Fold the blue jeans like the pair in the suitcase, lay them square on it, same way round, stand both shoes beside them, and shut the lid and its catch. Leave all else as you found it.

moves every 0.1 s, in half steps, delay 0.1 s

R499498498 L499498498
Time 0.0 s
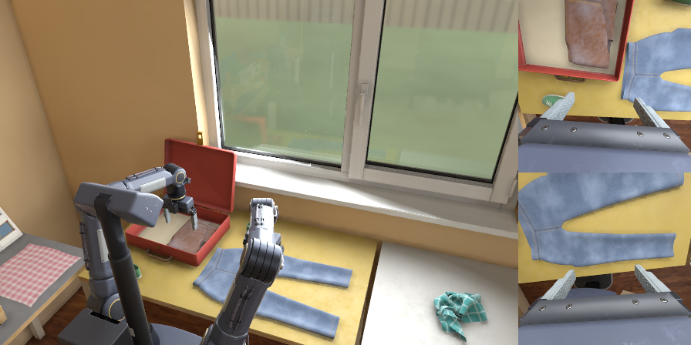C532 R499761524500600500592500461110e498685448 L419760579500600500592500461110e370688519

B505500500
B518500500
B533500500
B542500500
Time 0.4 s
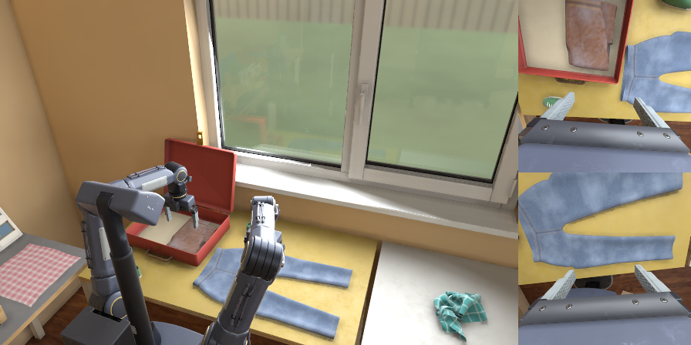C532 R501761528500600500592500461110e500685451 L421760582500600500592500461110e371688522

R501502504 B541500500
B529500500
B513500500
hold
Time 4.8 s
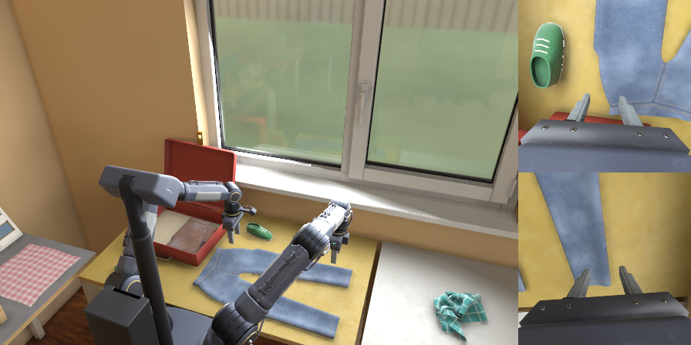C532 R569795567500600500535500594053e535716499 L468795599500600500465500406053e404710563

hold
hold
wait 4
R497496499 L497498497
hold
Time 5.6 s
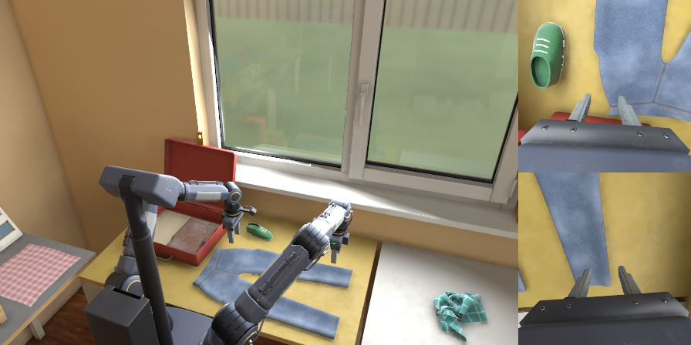C532 R569795567500600500536500593050e535716499 L468795599500600500465500406050e404710563

hold
R497498499 L497498499
hold
R497500497 L497500499
R497516499 L497516499
R497534499 L497534499
R499540498 L498540501
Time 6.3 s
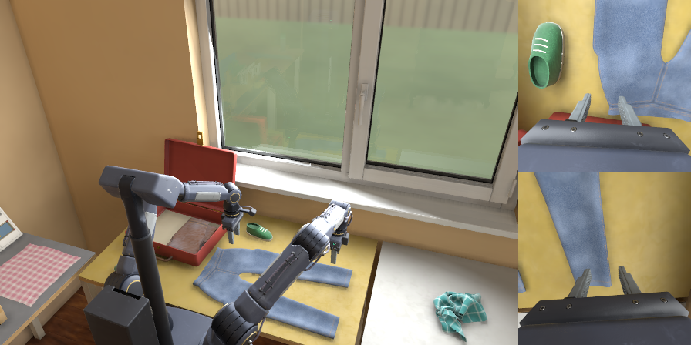C532 R569797567500600500536500593050e535716499 L468797599500600500465500406050e404710563

R499536498 L497538499
R497530499 L497532499
R497526499 L499526498
R497522499 L499522498
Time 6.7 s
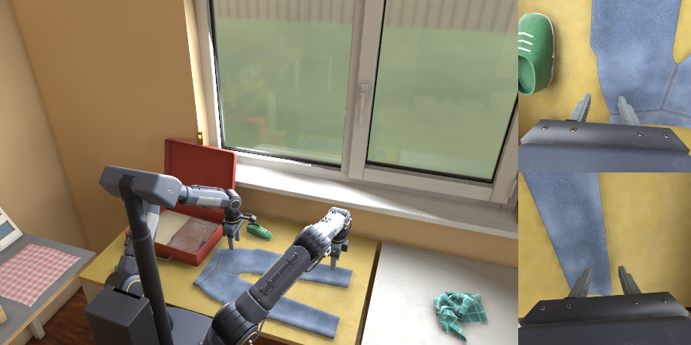C532 R569805567500600500536500593050e537719500 L468805599500600500465500406050e405713565

R497518499 L497520499
R497514499 L497516499
R497512499 L497512499
R497508499 L499508498
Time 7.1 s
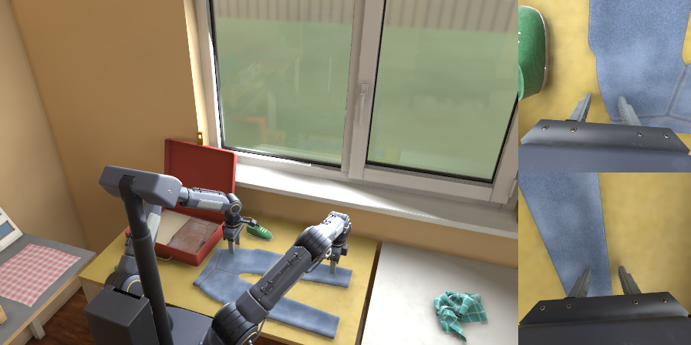C532 R569810567500600500536500593050e537721501 L468810599500600500465500406050e406715566

hold
R497500499 L497500499
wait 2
R497502499 L498504501
R499506498 L498506501
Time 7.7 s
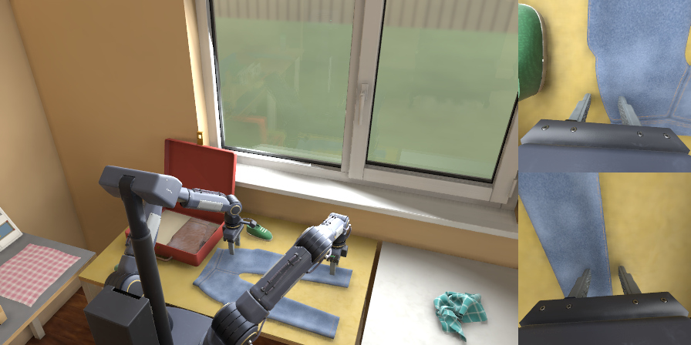C532 R569811567500600500536500593050e538721502 L468811599500600500465500406050e406715567

L497506499
R497506499 L497508499
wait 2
R497504499502500499494 L498506501502500499494
R497502499502500499488 L497504499502500499488
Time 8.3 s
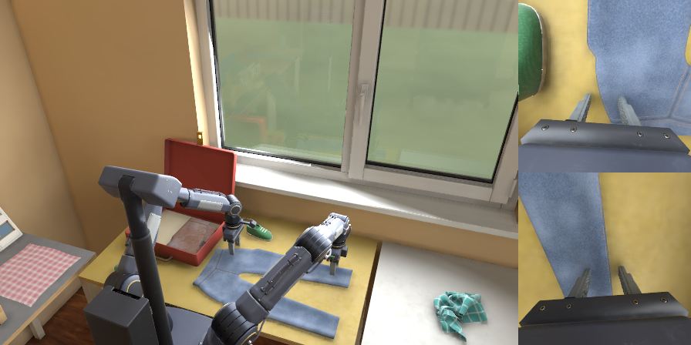C532 R569811567500600500536500593050e538722502 L468811599500600499465500406050e406716567

R499502496 L497502497
R495502493500500500482 L496504495502500499482
R495502493 L496504495
R495502493502500499494 L495504493500500500494
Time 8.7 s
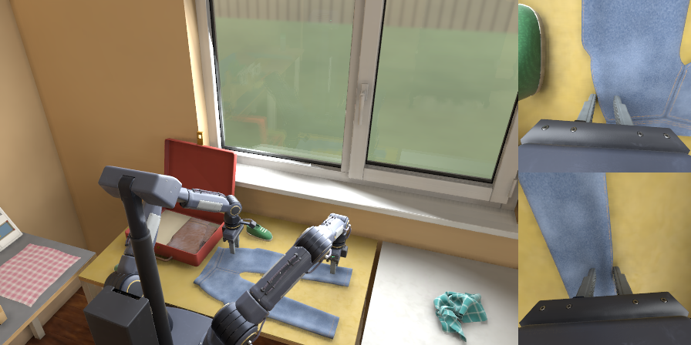C532 R569811566500600500535500593032e538721501 L468811598500600500465500406032e406715567

R497502491 L495504491
R497502492500500500494 L495504493502500499494
R497502491 L495504491
R495502493500500500494 L495504491500500500494
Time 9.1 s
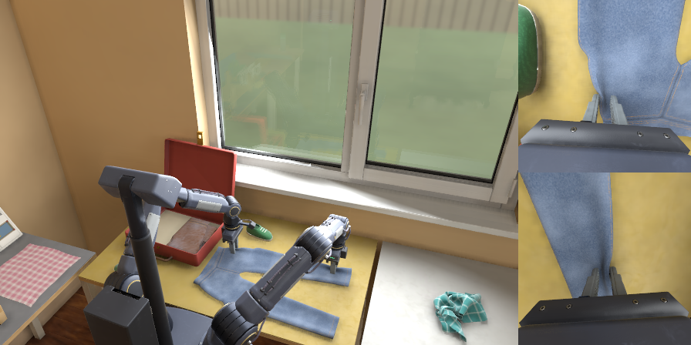C532 R568811565500600500535500594020e538720500 L467811597501600500465500406020e406714566

R495502491 L495504491
R497504492500500500493 L495504493500500500493
R497502491500500500493 L495504491501500502493
R497502491 L495506491
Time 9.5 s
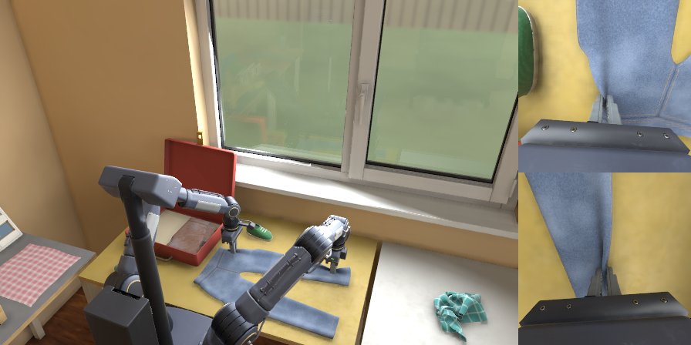C532 R568811563500600500535500594007e538719499 L467811596501600500464500407006e405713566

R496504489 L494504489
R496504489 L492504490
R497502491 L493506492
hold
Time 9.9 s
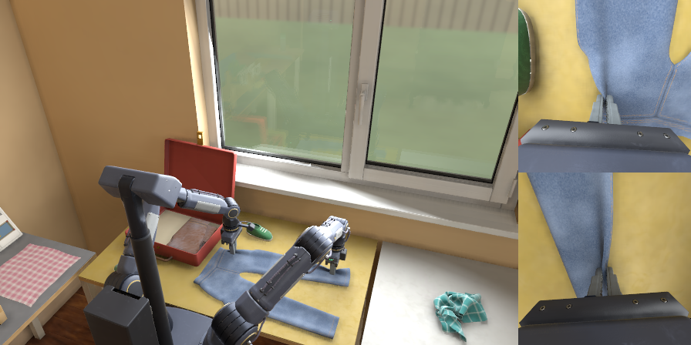C532 R567811562500600500535500594007e537718498 L466811594500600500464500407006e405712565

hold
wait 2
R498480494504500499500 L494484494502500499500
R497458492508500497500 L493464492506500498500
R496450489509500495500 L494456489509500497495
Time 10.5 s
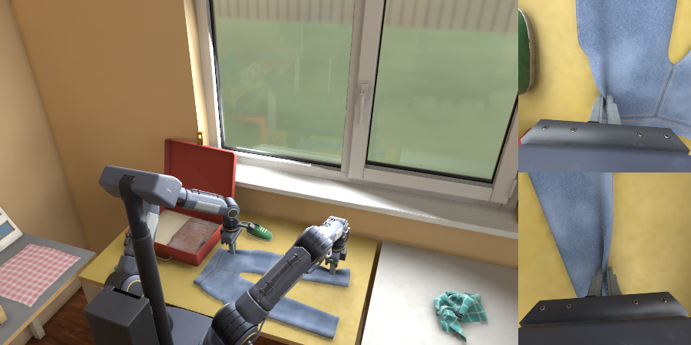C532 R567810562500600501535499594007e537716497 L466810594500600501464501407005e404711564

R493456487509500495500 L494460489509500497500
R492462484508500497500 L493462487509500495500
R493466479508500497500 L490464484507500495500
R491468474509500495490 L489466481508500497500
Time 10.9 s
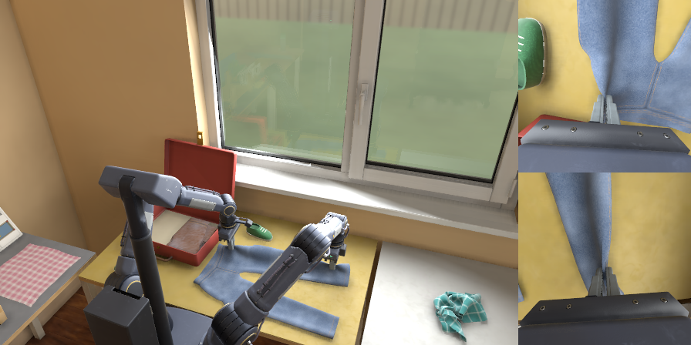C532 R566800559503600508535492593006e534709489 L465801591503600508465508407003e400704559

R488470470509500495500 L490466478509500497500
R484474467508500497500 L489468474509500497500
R484476465508500497500 L486472473508498497500
R483476464509500497500 L486474471508500497500
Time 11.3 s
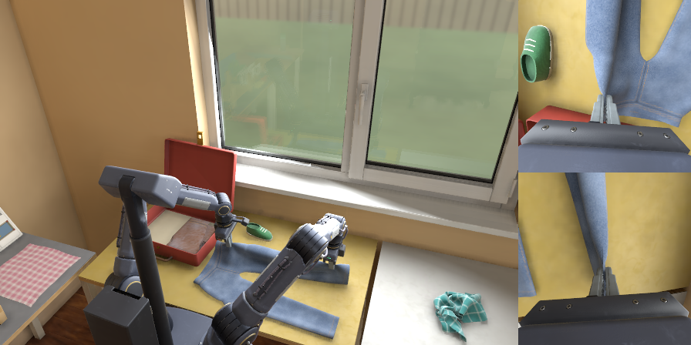C532 R564794553506599514535485593004e530702481 L463794587506599514465515408003e396698553

R484478459509500497500 L487476469509500497500
R482482455508500497500 L486478465509500497500
R482484455508500497500 L484480465508500497500
R480486456509500495500 L484484465508500497500
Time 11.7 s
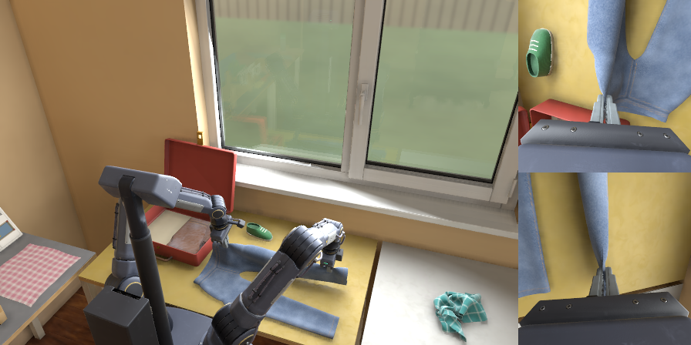C532 R560790544508598520535478591004e525695470 L460789580508598521465522409003e391693546

R480490454509500495500 L482488462507500495500
R478492450508500497500 L482490460509500495500
R480492448508500497500 L482494460509500497500
R480496450509500495500 L482498462508500497500
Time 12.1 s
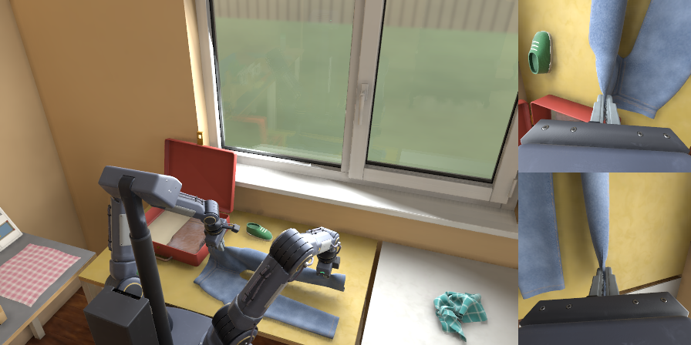C532 R556788534510596526534472590004e517690461 L457786572511596526466528410003e387689539

R480498450509500495500 L482500462508500497500
R479502452508500497500 L483502464509500497500
R478504450508500497500 L482506462509500497500
R481506452509500497500 L484510461508500497500
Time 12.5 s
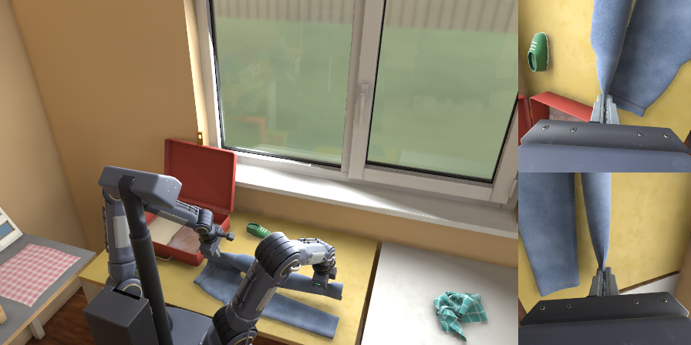C532 R552788523513594532533465588004e508686453 L454786564513594532467535412003e384686533

R482508455509500497500 L486510465508500497500
R488504472 L491506480
L495502493502500499500
L497500499
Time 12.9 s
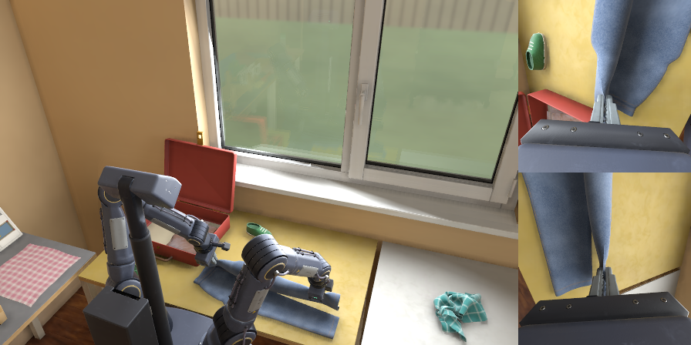C532 R549790515515591538533460586004e500684449 L451788557515592537468540414003e383685530

hold
hold
hold
hold
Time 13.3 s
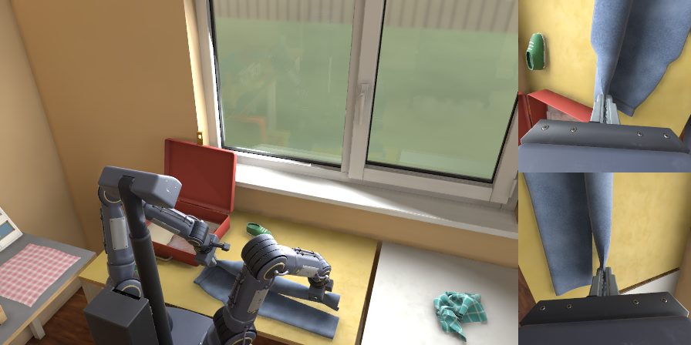C532 R549790515514592537533460586004e500684449 L451789557515592537468540414003e383685530

hold
hold
hold
hold
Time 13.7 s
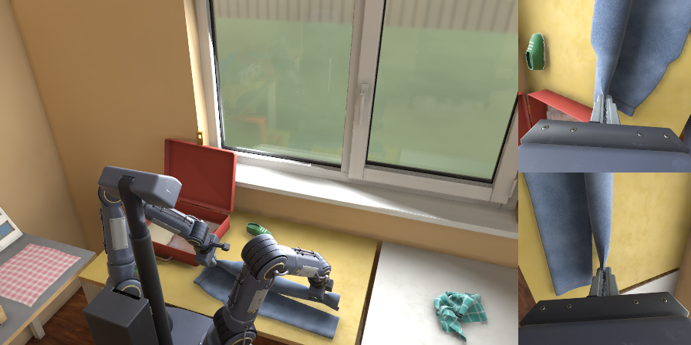C532 R549790515514592537533460586004e500684449 L451789557514592537468540414003e383685530

hold
R493506481503500497500 L493506486504500499500
R486512465507500495500 L488516472507500495500
R483514457509500495500 L484520467509500495500
R485516463509500497500 L486522471509500497500
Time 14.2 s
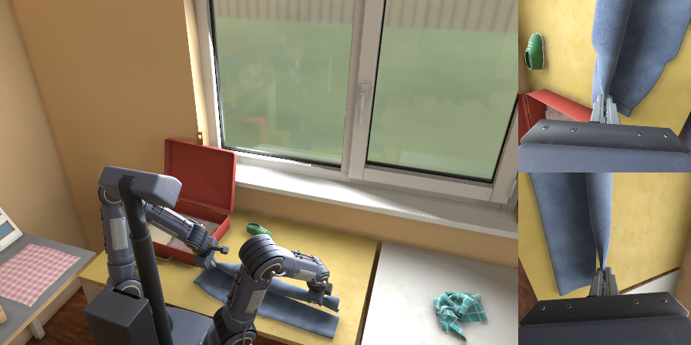C532 R547791511516590540532457585004e498684448 L450790554516591539468542415003e383684528

R486522467509500497500 L489526474509500497500
R488522470507500495500 L490526478508500497500
R493516479505500496500 L492518484506500498500
R496510489506498498500e508504487 L494512489504500499500
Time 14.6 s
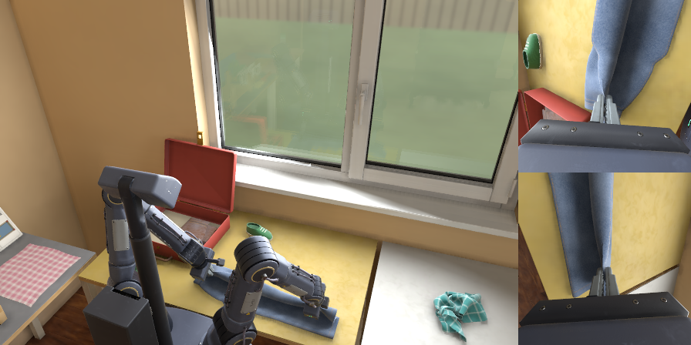C532 R544796504518587545531451582004e495683447 L448796549518587545469549418003e388684527

R497508491e512508479 L495510493504500499500
R497506491503500497500e510508473 L495510493504500499500
R497506491e511508471 L496510495504500499500
R495510491504500499500e517512469 L496512495504500499500e518504509
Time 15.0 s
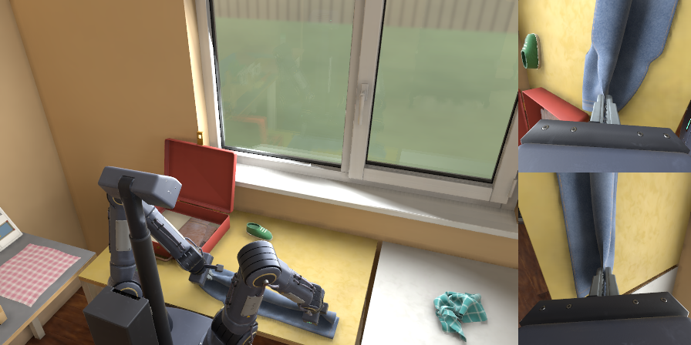C532 R544798502519586548530448580004e497685443 L447799547519586547470551420003e392684527

R497514491504500499500e522518465 L495514493504500499500
R497518491504500499500e525522462 L495518493506500498500
R497520492505500496500e528524460 L495520493506500498500
R497528492507502495500e540534452 L496524495508500497500
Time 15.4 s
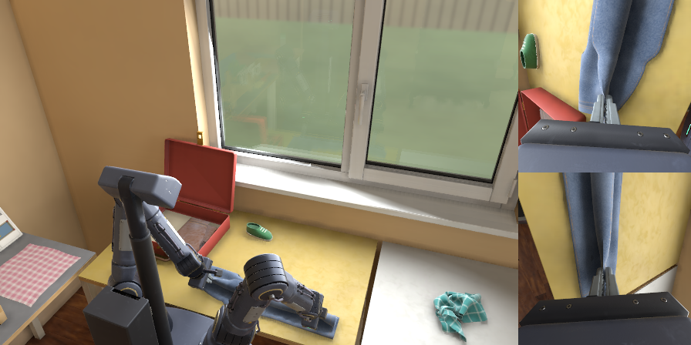C532 R543801500519584550529446579004e502688435 L447802546520584550470554421003e397685528

R495534493508502497500e551544446 L497528497507500495500
R497526497 L497520497
R497508499 L497506499502500499500
hold
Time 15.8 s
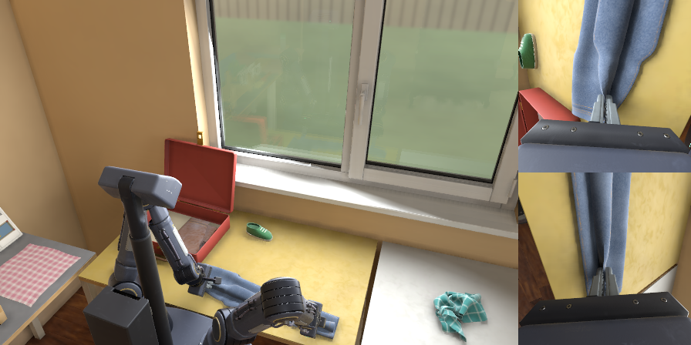C532 R543807499521581554529442576004e511696426 L447807545522582553471558423003e406688529

L498500501
hold
R500496500496498501513 L498498501496498501513
R501494502491498503500 L497494503491498505500
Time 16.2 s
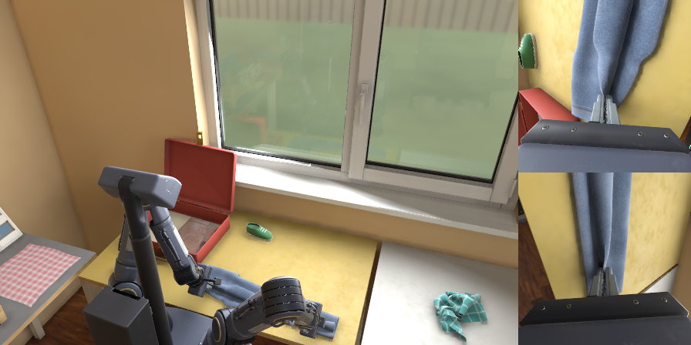C532 R543807499521582554529442576004e511696426 L446807545522582554471558424003e407688529

R501490504485500505529 L498492505486500507530
R499488504483502506500e473462575 L499490504483500506500
R499490503485500505530e476472564 L499490503483500506535
R498492501485500505500e482480551 L500494500485500505500
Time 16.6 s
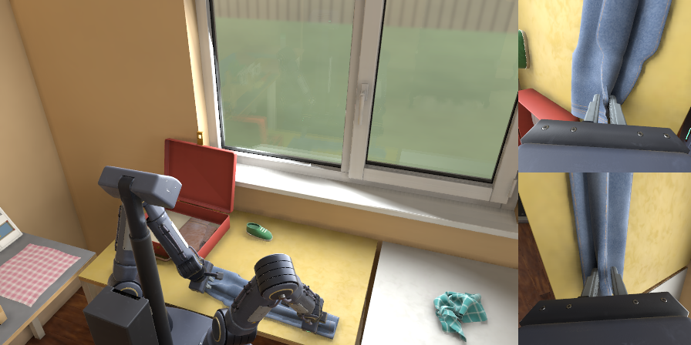C532 R543806500518587545531451582029e506689440 L447806546518587545469549418024e400686530

R497496499489500504500 L500496500489500504500
R497498499494500502500
R497498499
L499498498
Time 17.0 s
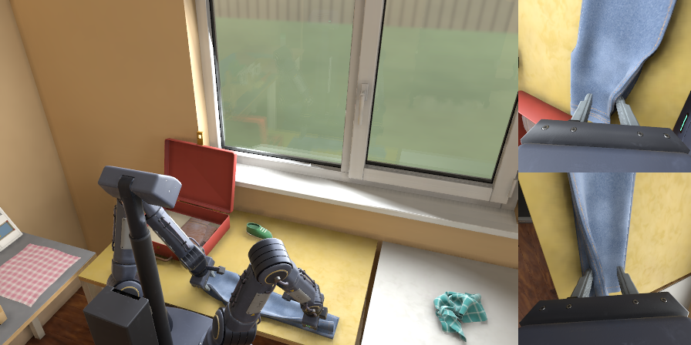C532 R543805500515591538532459585044e504686447 L447805546515591538468541414045e396686532

hold
hold
R497498499498500501503 L497500497498500501500
R495500491491500505500 L495500491489500504500
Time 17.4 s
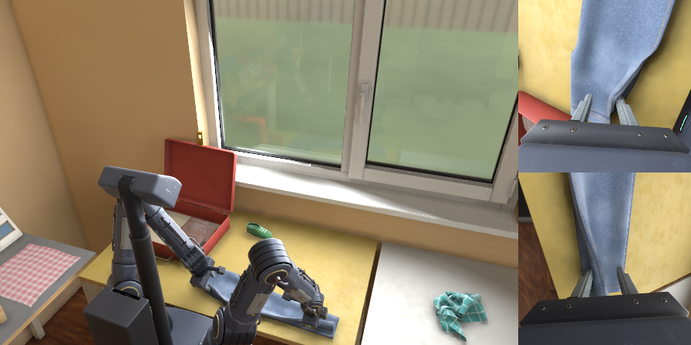C532 R543805500515591538532459585044e504686447 L447805546515591538468541415045e396686532

R491500482482500509500 L491498486481500507500
R490500476475500509500 L491496482477500508500
R489500474474500509500 L491494480476500510500
R488498472474500511500 L490492478474500511500
